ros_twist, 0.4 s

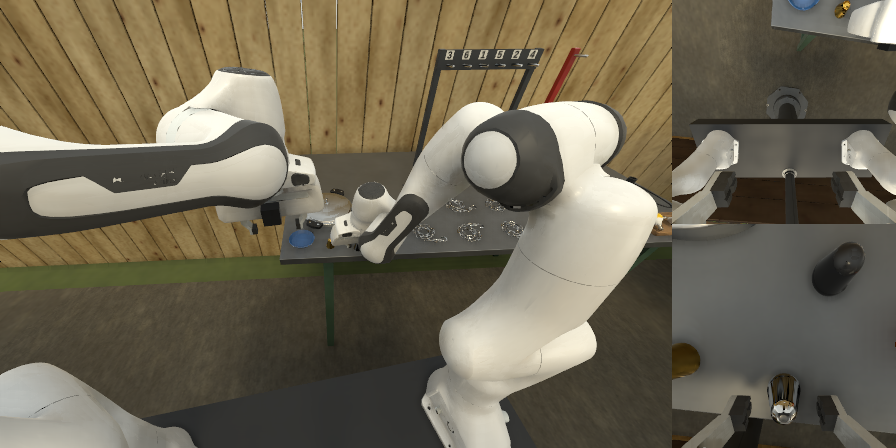R 523 -212 28, 26 0 -97, 0 -100 0, 55. L 334 33 318, 0 0 -100, 0 -100 0, 80. Camera -81 -16 672, 74 -14 -66, -19 -98 0

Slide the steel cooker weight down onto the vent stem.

right_twist: {linear: {x: 0.000, y: 0.001, z: 0.001}, angular: {x: 0.00, y: -0.01, z: 0.00}}
right_gripper: {position: 0.000}
left_twist: {linear: {x: 0.000, y: 0.000, z: 0.000}, angular: {x: 0.00, y: 0.00, z: 0.00}}
left_gripper: {position: 0.080}
